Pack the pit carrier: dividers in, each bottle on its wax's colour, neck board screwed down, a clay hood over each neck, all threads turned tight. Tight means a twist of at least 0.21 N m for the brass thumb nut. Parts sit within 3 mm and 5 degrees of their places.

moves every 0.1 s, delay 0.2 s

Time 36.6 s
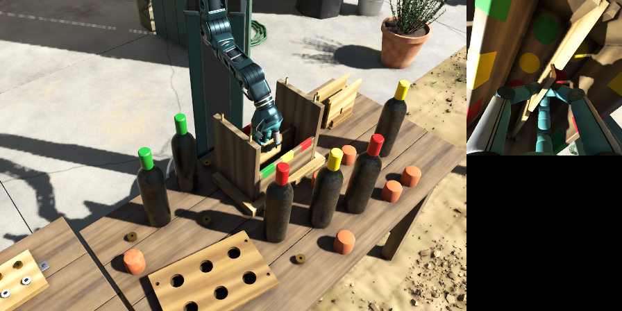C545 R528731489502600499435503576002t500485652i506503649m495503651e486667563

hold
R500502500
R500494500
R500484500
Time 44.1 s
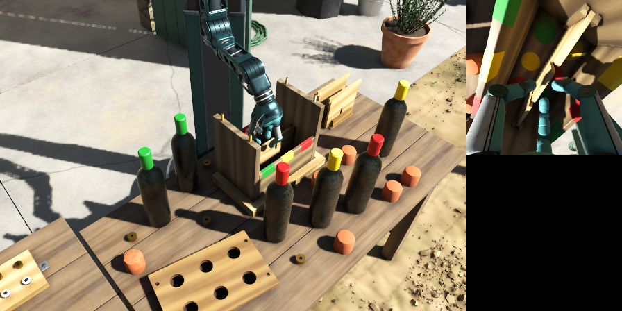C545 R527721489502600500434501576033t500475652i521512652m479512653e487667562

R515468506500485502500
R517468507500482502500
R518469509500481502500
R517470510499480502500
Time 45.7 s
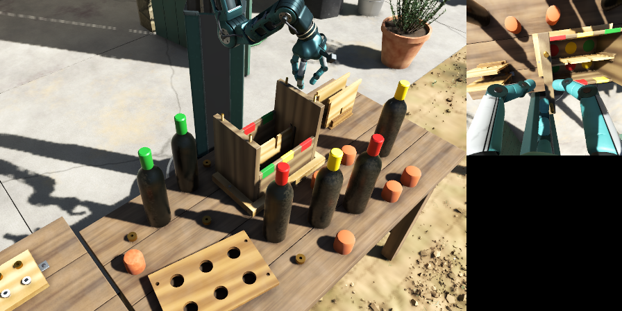C545 R560684515498600495401497486034t500474652i522512652m478513653e504662553

R527512525501481501500
R526512525501480501500
R525513526501480501500
R524513527501481500500
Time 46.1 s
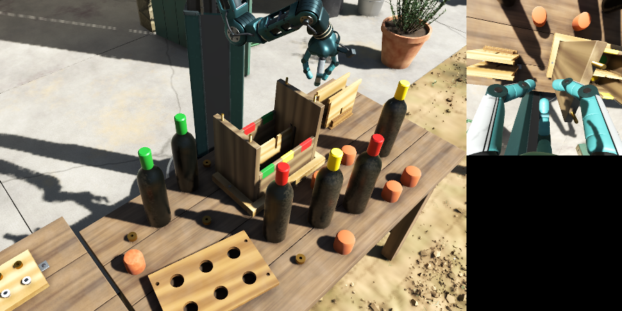C545 R572689526497600495409495458034t500474652i522512652m478513653e510661555

R522513529501481500500
R521514529501481500500
R520514530501481500500
R519515532502481499500
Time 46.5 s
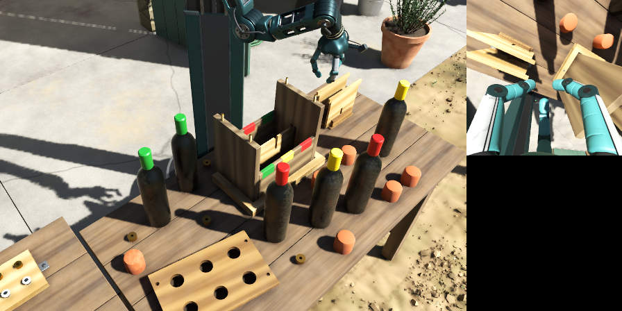C545 R582695537497600495425495434034t500474652i522512652m478513653e516659557

R518516533502481499500
R516516534502481499500
R514517534502481499500
R512517532503483499500
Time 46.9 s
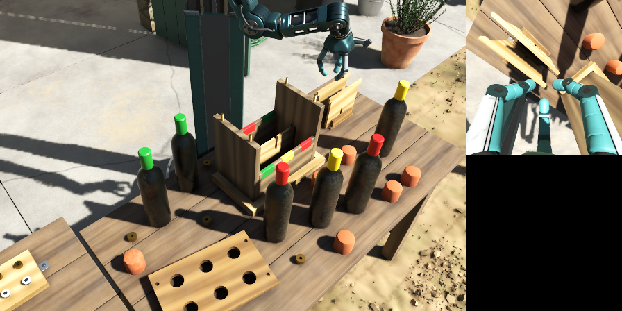C545 R590701551498600497446496416034t500474652i522512652m478513653e521657560

R508516524502488499500
R504514516502492499500
R502508508
hold
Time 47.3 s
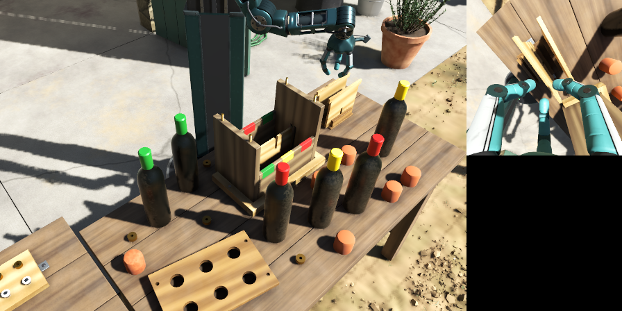C545 R594709563500600499466499406034t500474652i522512652m478513653e525655563

R500500499500500500500
hold
hold
R499508500
R498517500
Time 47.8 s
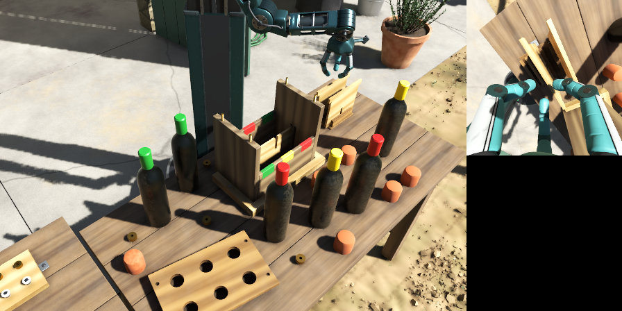C545 R595710564500600500468500405034t500474652i522512652m478513653e525655563

R498523500
R499524500t500502500i498499500m503498500
R499522500t500504500i497498500
R500517500
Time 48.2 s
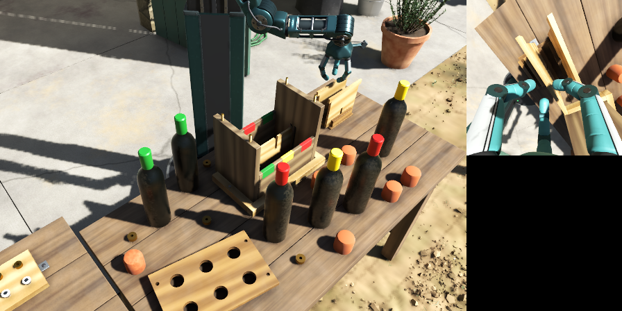C545 R594717564500600500468500405034t500474652i522512652m478513653e525655563

R500509500t500502499i496498498m504498498
R500503500t500506498i490494496m510494496
Rt500501500i498499499m502499499
Rt500504499i495497498m505497498
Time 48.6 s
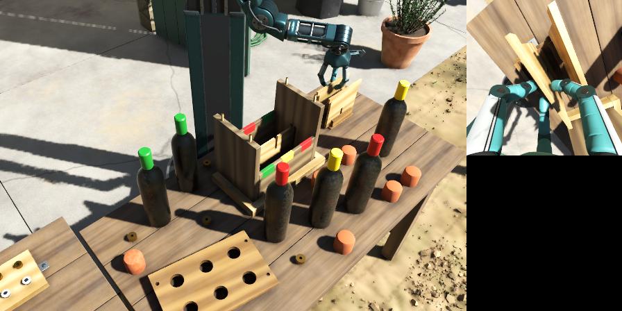C545 R594723564500600500468500405025t500478652i518510652m482510652e525655563

Rt500500501i501501502m499500502
Rt500502501i500500502m501500502
Ri500500502
Rt500503501i497499501m503498501
Rt500504500i496498500m504498500
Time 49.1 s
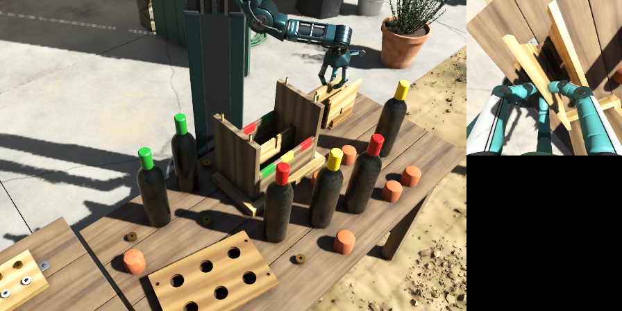C545 R594723564500600500468500405017t500482652i514508652m486508652e525655563

Rt500504500i496498500m504497500
Rt500505500i500500499m505497500
Rt500499500i500500499m506497499
Rt500499500m506496499
Rt500501499i498499499
